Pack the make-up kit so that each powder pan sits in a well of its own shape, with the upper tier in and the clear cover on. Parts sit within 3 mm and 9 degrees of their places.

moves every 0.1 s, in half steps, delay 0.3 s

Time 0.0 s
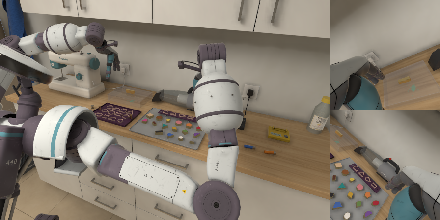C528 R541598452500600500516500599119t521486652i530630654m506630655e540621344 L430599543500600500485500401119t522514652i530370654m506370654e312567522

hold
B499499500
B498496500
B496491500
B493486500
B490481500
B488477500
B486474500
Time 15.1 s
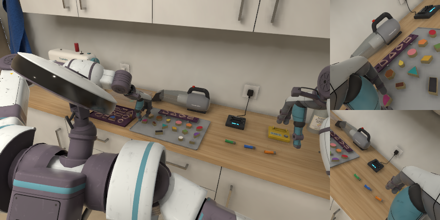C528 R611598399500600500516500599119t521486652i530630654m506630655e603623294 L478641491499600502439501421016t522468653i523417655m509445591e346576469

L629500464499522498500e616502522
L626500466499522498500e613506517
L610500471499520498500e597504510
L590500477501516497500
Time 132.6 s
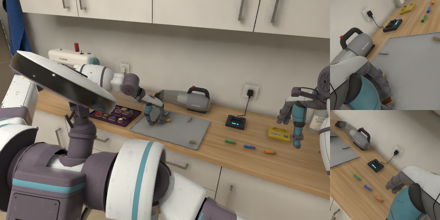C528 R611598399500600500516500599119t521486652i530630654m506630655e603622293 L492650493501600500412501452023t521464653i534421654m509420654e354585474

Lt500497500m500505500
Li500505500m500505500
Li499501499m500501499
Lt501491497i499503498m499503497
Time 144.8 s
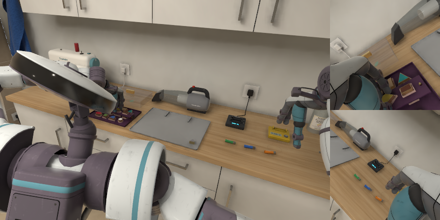C528 R611598399500600500516500599119t521486652i530630654m506630655e602622293 L437644516499600502468502405015t521459653i534422655m509426653e318581454

L550488470i500501500m500499500e534480520
L574496456m500498500e554474532
L593498446498498501500e574470541
L606498436e588472547
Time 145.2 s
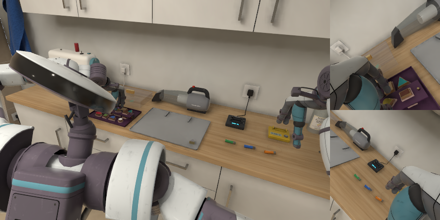C528 R611598399500600500516500599119t521486652i530630654m506630655e603622293 L441639514499600502468502405023t521463653i534419655m509421654e320580455

L610502434e594472546
L610502434e601470542
L608500435499500498500e606472537
L608498435e611478534
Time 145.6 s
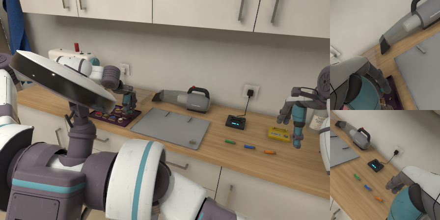C528 R611598399500600500516500599119t521486652i530630654m506630655e602622293 L460639502499600502469501405025t521465653i534420654m509419654e333574462

L608500435e615480530
L610502434e624480525
L610500434e623480518
L610500434e624484513
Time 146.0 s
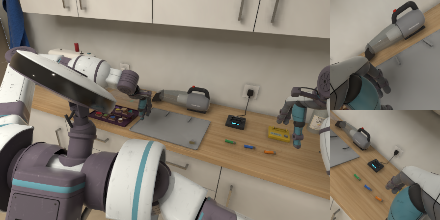C528 R611598399500600500516500599119t521486652i530630654m506630655e603622293 L481639489500600501469501405025t521465653i534420654m509419654e355569470

L608500435499498498500e625486506
L608500435e624488500
L608498435e622490493
L605500434e621492487
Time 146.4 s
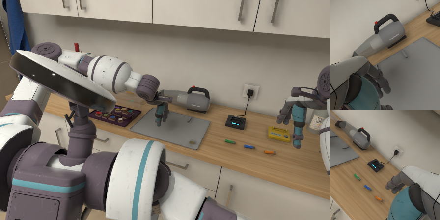C528 R611598399500600500516500599119t521486652i530630654m506630655e602622293 L504639475499600501469501405025t521465653i534420654m509419654e380565474

L601502439e615498484
L584502449e594502484
L565504461e572502485
L541508475e544516496
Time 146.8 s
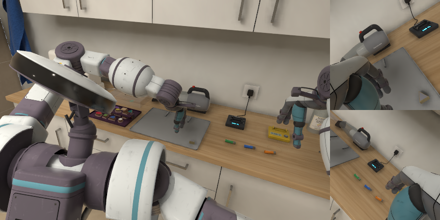C528 R611598399500600500516500599119t521486652i530630654m506630655e603622293 L525639462500600501470500405025t521465653i534420654m509419654e405563472

L523514487e528530505
L509520495e510538513
L503518501e502540515
L500514500e499538514
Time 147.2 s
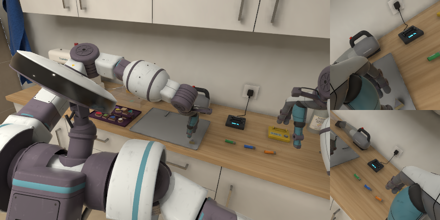C528 R611598399500600500516500599119t521486652i530630654m506630655e603622293 L537640455500600501470500405025t521465653i534420654m509419654e421563470

L498508501e501532511
hold
hold
hold
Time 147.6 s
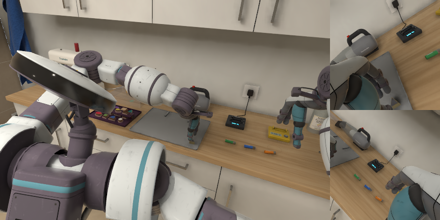C528 R611598399500600500516500599119t521486652i530630654m506630655e603622293 L538643455500600501470501405025t521465653i534420654m509419654e423571472

L507504496
L512508493502498499500
L512522493e516530505
L509530495503500501500e511552512
L503530498e510548510
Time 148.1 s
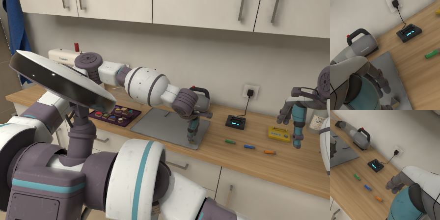C528 R611598399500600500516500599119t521486652i530630654m506630655e602622293 L538644454500600501470501405025t521465653i534420654m509419654e423574473

L500518500t500499500i500501500m500501500e506528506
Re499496498 L500506500t500496500i500505500m500504500e501508502
L499506498e498502501
Lt500496500i500505500m500504500
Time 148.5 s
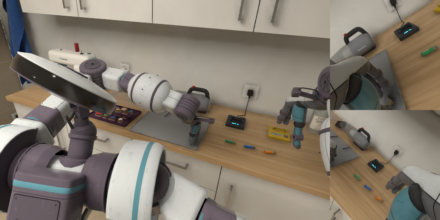C528 R611598399500600500516500599119t521486652i530630654m506630655e603622294 L540649453500600502470502405025t521465653i534420654m509419654e426581474

Lt500497500i500505500m500504500
Lt500497500i500505500m500504500
Lt500497500i500505500m500504500
Lt500497500i500505500m500504500
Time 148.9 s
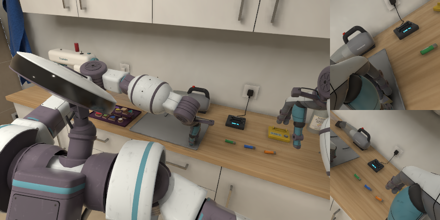C528 R611598399500600500516500599119t521486652i530630654m506630655e603623294 L540650453500600502470502405017t522461653i534425655m509423654e427582474

Lt500497500i500505500m500504500
L500502500t500501500i500506500m500504500
L500500500t500498499i499501499m500500499
L500494500t500494498i499502498m500501498
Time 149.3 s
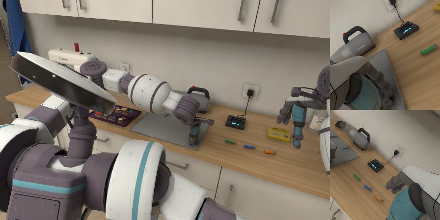C528 R611598399500600500516500599119t521486652i530630654m506630655e603622294 L540650453500600502470502405009t522458653i534430655m509428654e427582474

L500484500t501488497i499502498m500502498
L497464502t501493498i499502499m500502499
L491448505t501495499
L472448516i499503499
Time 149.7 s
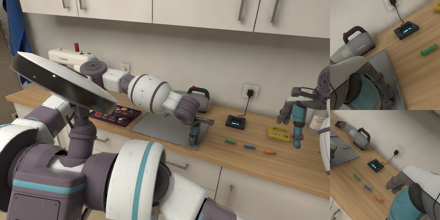C528 R611598399500600500516500599119t521486652i530630654m506630655e603622294 L540650453500600502470502405007t522458653i534433655m509430654e427582474

L451460527500502500500e440480511
L424478545t501495499i499504499e407484518
L405490555500502500500e385494521
L393500562498502501500e372512521
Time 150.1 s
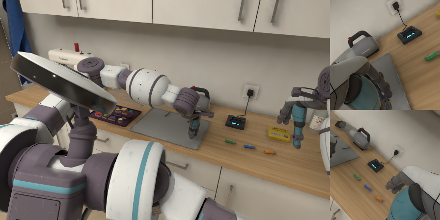C528 R611598399500600500516500599119t521486652i530630654m506630655e603622294 L539642454500600502470502405005t522456652i534432654m509429653e423578474

L392500565498504501500t501493498m500503499e368514514
L390500566t501492497i499505498m500504499e366514506
L389500564498502501500t501491497e366510497
L390498562498502501500e364512491
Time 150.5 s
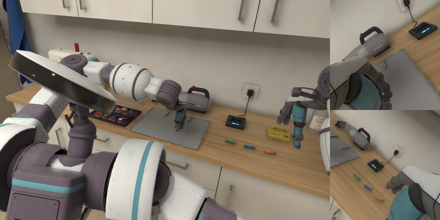C528 R611598399500600500516500599119t521486652i530630654m506630655e602622293 L520638465501600502468502405005t522456653i533432655m509429653e402577478

L391498563e370520485
L389502564498502501500e371524478
L389502564498504501500e373522470
L390498566e378516463
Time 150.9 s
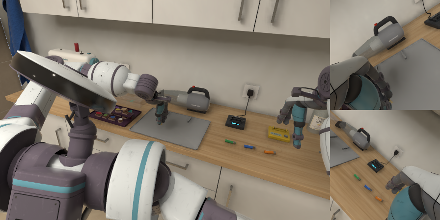C528 R611598399500600500516500599119t521486652i530630654m506630655e602622293 L501638477501600502467502406004t522455652i534433654m509430654e375580478

L391500563500502500500e383520458
L391500563500502500500e390524454
L391498563500504500500e394524449
L390498566e402524447
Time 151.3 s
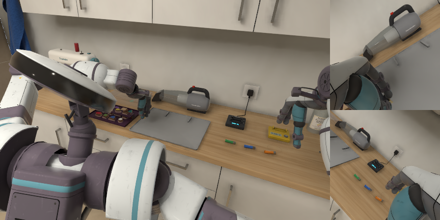C528 R611598399500600500516500599119t521486652i530630654m506630655e602622293 L476638491500600501464501407004t522455652i534433654m509430654e349584473

L389500564500502500500e410522445
L393500562500502500500e420522446
L400500558500502500500e431520450
L415500550500502500500e447516459
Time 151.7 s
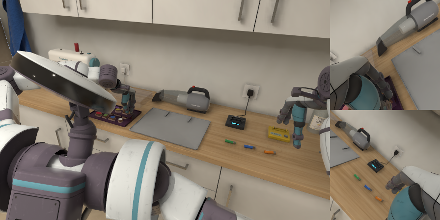C528 R611598399500600500516500599119t521486652i530630654m506630655e603622293 L454638504501600501462501407004t522455652i534433654m509430654e328589463

L433502540e461510467
L457502526
L477508515
L494510506
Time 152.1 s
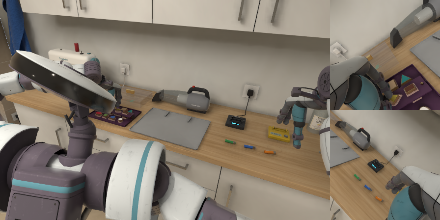C528 R611598399500600500516500599119t521486652i530630654m506630655e602622293 L435638515501600501461501408004t522455652i534433654m509430654e313593453

L498512501
L500508500
L500504500
L502502499500502500500
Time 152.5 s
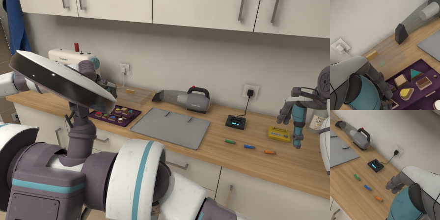C528 R611598399500600500516500599119t521486652i530630654m506630655e603622293 L427639520501600500461501408004t522455652i534433654m509430654e310595450

hold
L500500500
hold
hold
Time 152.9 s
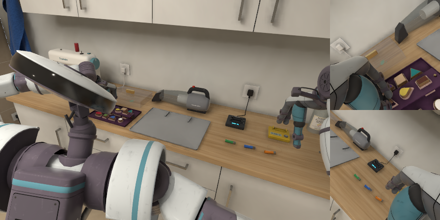C528 R611598399500600500516500599119t521486652i530630654m506630655e602622293 L427640520501600501460501408004t522455652i534433654m509430654e310595450

hold
L499500498501496502500
L501500497501494502500
hold
L502504499500498500500
L500510500
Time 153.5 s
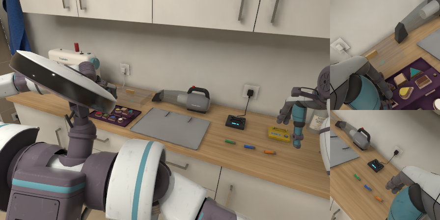C528 R611598399500600500516500599119t521486652i530630654m506630655e603622293 L427640520500600501461501408004t522455652i534433654m509430654e310595450

L500514500
L500512500
L500508500t501494499i499503499
L500506500t500498500i500501500m500501500
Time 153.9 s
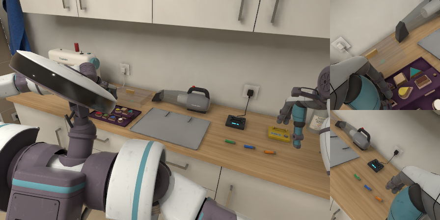C528 R611598399500600500516500599119t521486652i530630654m506630655e603622293 L427642520500600501463501407004t522455652i534433654m509430654e310595450

L500504500t500501500i500499500m500499500
hold
L500498500i500499500m500499500
L500492500t500501500i500499500m500499500
